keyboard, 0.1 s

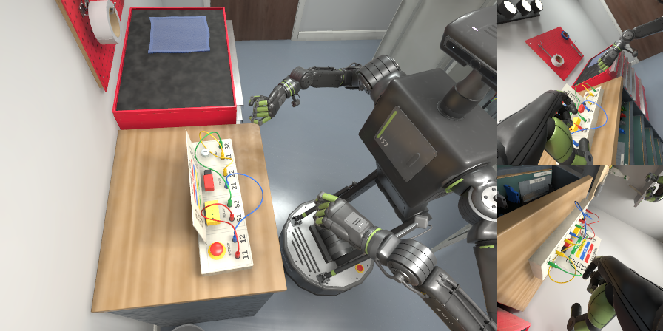R 40 756 688, -97 24 -1, 1 0 -100, 29, tips 16 16 107, 16 78 107, 6 43 74, -10 40 66, -21 39 59. L 227 668 269, -27 92 29, 59 39 -71, 29, tips 16 -16 107, 16 -77 108, 6 -43 74, -10 -40 66, -21 -39 59. Base. Camera 901, 5 85 52, 100 -6 0

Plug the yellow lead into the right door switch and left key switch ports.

R> d1 r3 w14 q1 j1
